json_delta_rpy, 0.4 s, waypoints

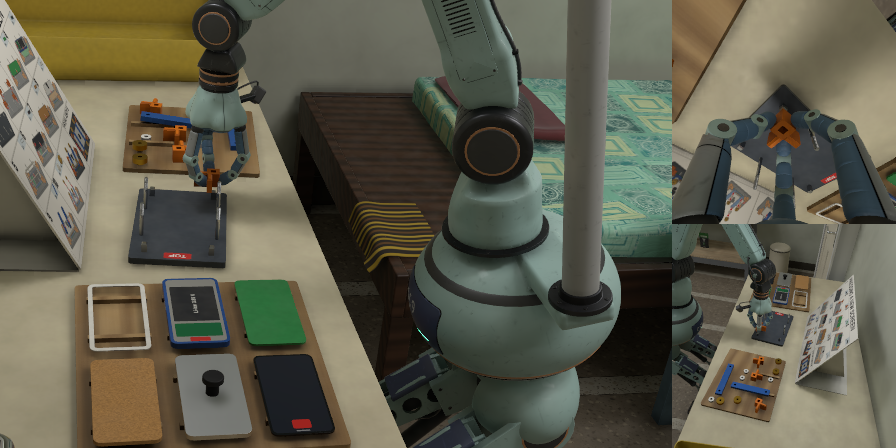R 357 -149 58, 1 0 -100, -11 99 0, 21, tips 0 -18 146, 15 8 146, -17 9 146. Base. Camera 607 1414 837, -25 -85 -47, -97 23 11

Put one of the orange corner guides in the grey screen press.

{"arm": {"position": {"x": -2.4, "y": -2.2, "z": -7.2}, "rotation": {"roll": 0.0, "pitch": 0.0, "yaw": -1.5}, "grip": 0.04, "thumb": {"thumb_x": 0.0, "thumb_y": 11.9, "thumb_z": -5.1}, "index": {"index_x": -14.9, "index_y": -8.0, "index_z": -8.0}, "middle": {"middle_x": 16.9, "middle_y": -9.9, "middle_z": -9.0}}, "base": {"forward": -0.7, "left": -0.1, "turn_left": 0.0}}
